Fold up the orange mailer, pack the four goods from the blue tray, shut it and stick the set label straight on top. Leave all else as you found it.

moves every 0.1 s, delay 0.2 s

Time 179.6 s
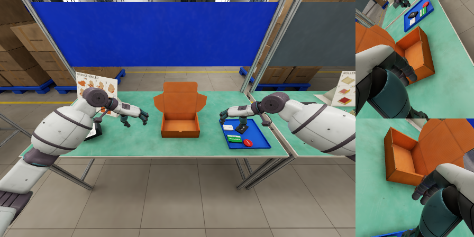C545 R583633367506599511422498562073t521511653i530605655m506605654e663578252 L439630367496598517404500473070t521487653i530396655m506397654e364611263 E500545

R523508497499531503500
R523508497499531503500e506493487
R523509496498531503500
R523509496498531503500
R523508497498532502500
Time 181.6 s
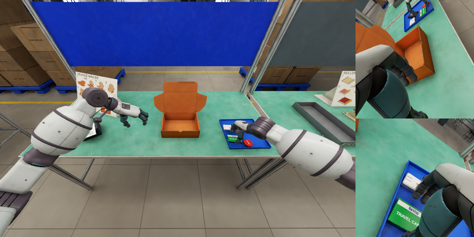C545 R598663368502600500507500600074t521511653i530605655m506606654e660592247 L440629367495598517404500473070t521487653i530396655m506397654e364611263 E500545

hold
R500502500
Ri499500500
Rt500504500i500498500m500498500
Rt500507500i500495500m500495500
hold
Ri500495500m500495500
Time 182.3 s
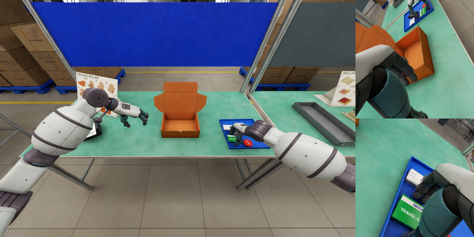C545 R597666368501600500507500600074t521510653i530605655m506605654e659593246 L440630367496598517404500473070t521487653i530396655m506397654e364611263 E500545

Rt500505500i500495500m500495500
Rt500505500i500495500m500495500
Ri500495500m500495500
Rt500505500i500495500m500495500
Ri500495500m500495500
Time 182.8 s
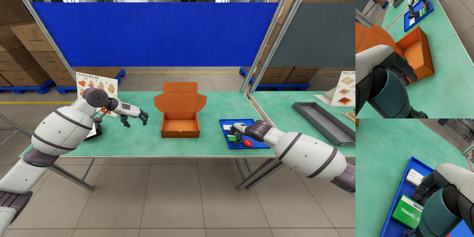C545 R597666368501600500507500600062t521515653i530599655m506597654e659593246 L440630367496598517404500473070t521487653i530396655m506397654e364611263 E500545

Rt501505500i500495500m500495500
Rt501505500i500495500m500495500
Rt501500500i500495500m500499500
Ri500494500m500501500
Ri500494500
